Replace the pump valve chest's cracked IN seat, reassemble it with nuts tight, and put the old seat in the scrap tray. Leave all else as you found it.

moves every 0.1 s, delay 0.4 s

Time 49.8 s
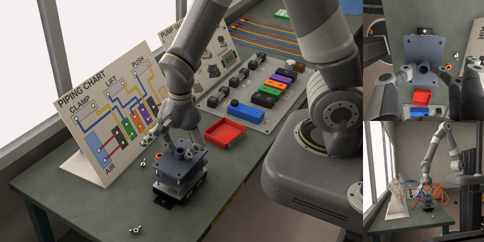C537 R498682462500600500417500556028t500473676i530608670m500524678r470605672e546530435

R493499460
R491499448i500499501r500496502
R490499442i500495503
R490501440
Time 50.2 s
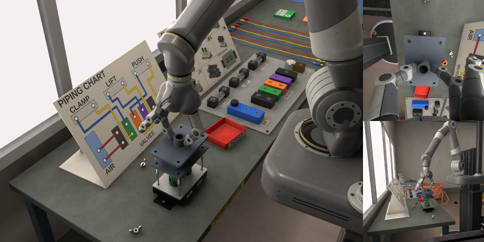C537 R497672459500600500417500556028t500473676i530608670m500524678r470601674e555527433

R490510440i500498501r500498501
R490522442i500498501e475510477
R491535452e464516475
R493543465e459521478
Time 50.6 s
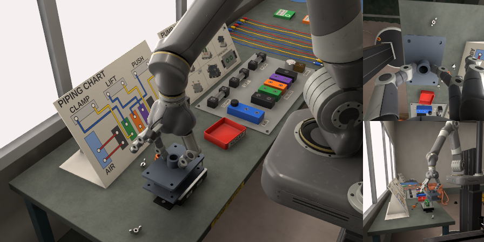C537 R492673433500600501417500556028t500473676i530604673m500524678r470597675e554527426

R497546481
R499543494i500498501m500484495r500499500
R499532500
R500520501
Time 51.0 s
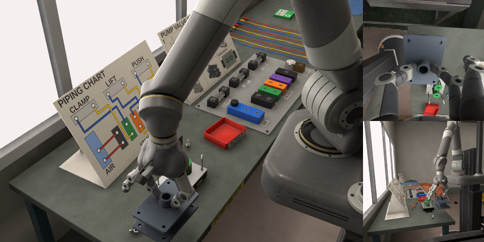C537 R488687411501600501417500556028t500473676i530602673m500524678r470596676e540534415

R500509502
hold
hold
hold
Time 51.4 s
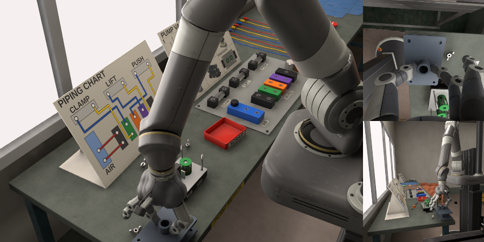C537 R488702409501600500417500556028t500473676i530601674m500525678r470595676e527542412

R501500500t500505499m500491498
R501501500t500499500m500499500
Rt500499500m500501500
R500499500t500497500m500503500
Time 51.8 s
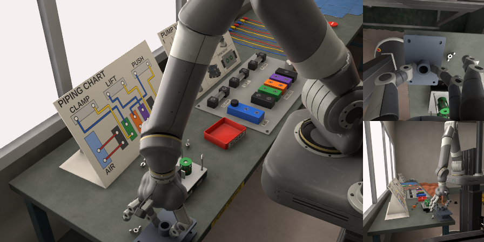C537 R488703410500600500417500556028t500473676i530601674m500525678r470595676e526542413

R500492500t500496500m500504500
R500483501t500494500i500507496m500506500r500508496
R500475501i500514491r500517491
R501474503t500497500i500518487r500522486
R503484512t500497500i500516488m500503500r500516489
